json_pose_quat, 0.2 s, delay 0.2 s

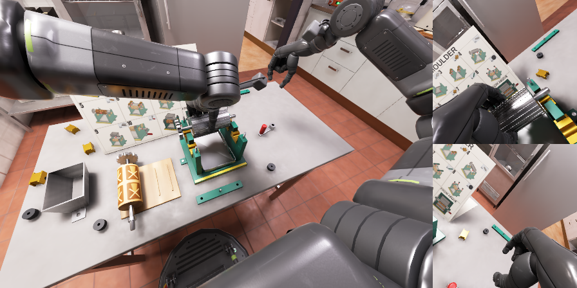R 485 -433 1012, 0 0 -100, 99 16 0, 23, tips 15 20 125, 15 73 126, 6 44 74, -10 40 66, -21 40 59. L 446 -162 939, -1 -2 -100, -100 4 1, 49, tips 15 -15 124, 21 -79 125, 4 -79 125, -12 -79 121, -28 -87 110. Base. Camera 140 -37 1267, 53 -28 -80, -40 -91 6
{"right": {"position": [0.485, -0.433, 1.012], "rotation": [0.001, -0.649, -0.761, -0.001], "gripper": 0.023, "thumb": [0.015, 0.020, 0.125], "index": [0.015, 0.073, 0.126], "middle": [0.006, 0.044, 0.074], "ring": [-0.010, 0.040, 0.066], "little": [-0.021, 0.040, 0.059]}, "left": {"position": [0.446, -0.162, 0.939], "rotation": [0.009, 0.693, -0.721, 0.003], "gripper": 0.049, "thumb": [0.015, -0.015, 0.124], "index": [0.021, -0.079, 0.125], "middle": [0.004, -0.079, 0.125], "ring": [-0.012, -0.079, 0.121], "little": [-0.028, -0.087, 0.110]}, "base": [0.000, 0.000, 0.000]}

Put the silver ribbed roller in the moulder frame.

{"right": {"position": [0.484, -0.433, 1.012], "gripper": 0.024, "little": [-0.022, 0.040, 0.059]}, "left": {"position": [0.447, -0.162, 0.931], "rotation": [0.008, 0.693, -0.721, 0.003], "gripper": 0.034, "thumb": [0.015, -0.054, 0.112], "index": [0.020, -0.056, 0.120], "middle": [0.004, -0.065, 0.122], "ring": [-0.012, -0.073, 0.121], "little": [-0.028, -0.088, 0.110]}}
